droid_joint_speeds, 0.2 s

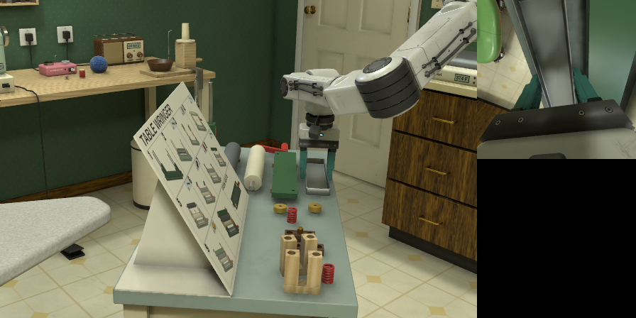R joints -83 68 111 116 -61 -82 23, 639 103 15, 0 0 -100, 88 47 0, 56. Torso joints 450. Base. Camera 76 1376 517, 50 -80 -32, -84 -53 2

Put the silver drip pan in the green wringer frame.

[0.00, 0.06, -0.10, 0.09, -0.09, -0.08, -0.03, 0.59, 0.000, 0.000, 0.000, 0.00]
